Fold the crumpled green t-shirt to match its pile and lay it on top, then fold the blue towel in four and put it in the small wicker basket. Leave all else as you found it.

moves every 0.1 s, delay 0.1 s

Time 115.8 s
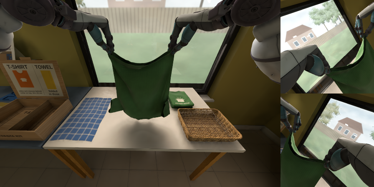C535 R537516361479586546465450579000t521548654i530563655m507562655e646550283 L466516363522587544462550422000t519449654i525435655m506437655e346521270 E500535

hold
hold
hold
hold
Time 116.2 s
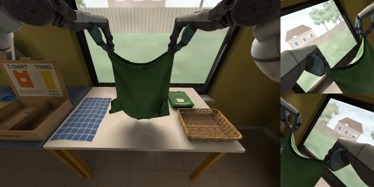C535 R537516361479586546465450579000t521548654i530563655m507562655e646550283 L466516363522587544462550422000t519449654i525435655m506437655e346521270 E500535

hold
hold
hold
hold
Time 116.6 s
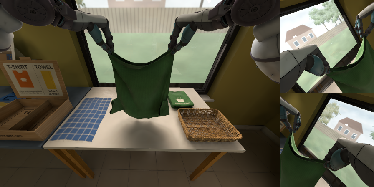C535 R537516361479586546465450579000t521548654i530563655m507562655e646550283 L466516363522587544462550422000t519449654i525435655m506437655e346521270 E500535

hold
hold
hold
hold
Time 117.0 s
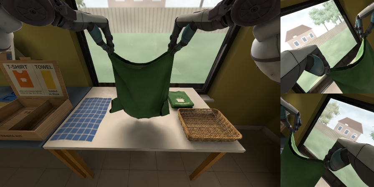C535 R537516361479586546465450579000t521548654i530563655m507562655e646550283 L466516363522587544462550422000t519449654i525435655m506437655e346521270 E500535

hold
hold
hold
hold
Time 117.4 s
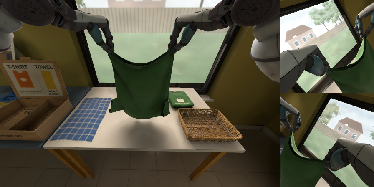C535 R537516361479586546465450579000t521548654i530563655m507562655e646550283 L466516363522587544462550422000t519449654i525435655m506437655e346521270 E500535

hold
hold
hold
hold
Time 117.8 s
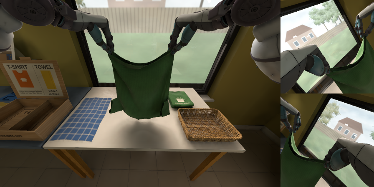C535 R537516361479586546465450579000t521548654i530563655m507562655e646550283 L466516363522587544462550422000t519449654i525435655m506437655e346521270 E500535

hold
hold
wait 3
Re505491495
Re509481490
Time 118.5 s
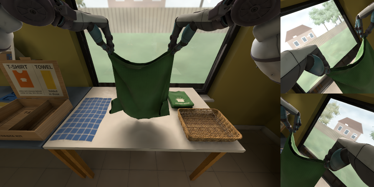C535 R537516361479587546465450579000t521548654i530563655m507562655e646548282 L466516363522587544462550422000t519449654i525435655m506437655e346521270 E500535

Re511477487
Re510477487
Re510479487
Re508479488
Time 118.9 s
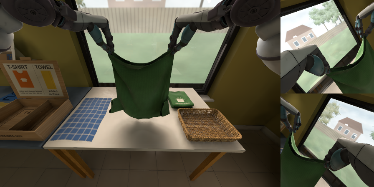C535 R537516362480587546465450579000t521548654i530563655m507562655e651539277 L466516363522587544462550422000t519449654i525435655m506437655e346521270 E500535

Re508480488
Re506480489
R500499499500499500500e505479489
Re506480489
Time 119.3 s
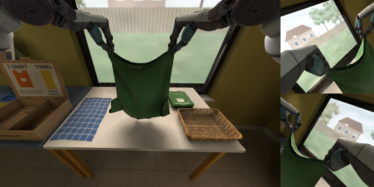C535 R537516361480587546465450579000t521548654i530563655m507562655e654530272 L466516363522587544462549422000t519449654i525435655m506437655e346520270 E500535

Re504482490 Le500500500
R500501500e503482490
Re503482490
Re502483491
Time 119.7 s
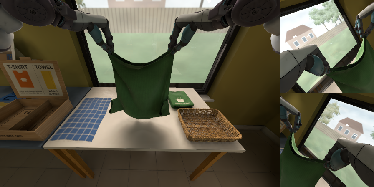C535 R537516361480587546465450579000t521548654i530563655m507562655e656522268 L466516363522587544462549422000t519449654i525435655m506437655e346521270 E500535

hold
hold
hold
hold
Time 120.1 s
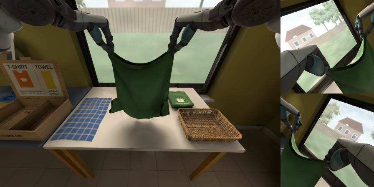C535 R537516361480587546465450579000t521548654i530563655m507562655e656520267 L466516363522587544462550422000t519449654i525435655m506437655e346521270 E500535

hold
hold
hold
R500498493499497500500 L498499494500503500500
R501497486499494500500 L496498486500506500500
